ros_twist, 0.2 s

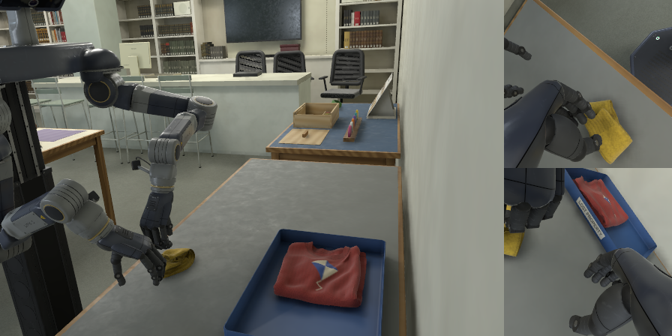R 407 -183 97, 0 0 -100, 87 50 0, 59, tips 15 10 125, 21 84 126, 4 84 125, -12 84 122, -28 87 109. L 363 -1 93, 9 37 -93, 20 90 38, 24, tips 15 -27 125, 21 -66 126, 4 -66 125, -13 -67 122, -28 -69 109. Base. Camera 912 -809 599, -32 89 -32, 95 32 -5

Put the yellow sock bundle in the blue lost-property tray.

right_twist: {linear: {x: 0.000, y: 0.002, z: 0.000}, angular: {x: 0.00, y: 0.00, z: 0.00}}
right_gripper: {position: 0.059}
right_thumb: {thumb_x: 0.000, thumb_y: 0.000, thumb_z: 0.000}
right_index: {index_x: 0.000, index_y: 0.000, index_z: 0.000}
right_middle: {middle_x: 0.000, middle_y: 0.000, middle_z: 0.000}
right_ring: {ring_x: 0.000, ring_y: 0.000, ring_z: 0.000}
right_little: {little_x: 0.000, little_y: 0.000, little_z: 0.000}
left_twist: {linear: {x: 0.011, y: 0.056, z: 0.015}, angular: {x: -0.44, y: 0.10, z: 0.20}}
left_gripper: {position: 0.023}
left_thumb: {thumb_x: 0.000, thumb_y: 0.000, thumb_z: 0.000}
left_index: {index_x: 0.000, index_y: 0.000, index_z: 0.000}
left_middle: {middle_x: 0.000, middle_y: 0.000, middle_z: 0.000}
left_ring: {ring_x: 0.000, ring_y: 0.000, ring_z: 0.000}
left_little: {little_x: 0.000, little_y: 0.000, little_z: 0.000}
cmd_vel: {linear: {x: 0.000, y: 0.000}, angular: {z: 0.00}}
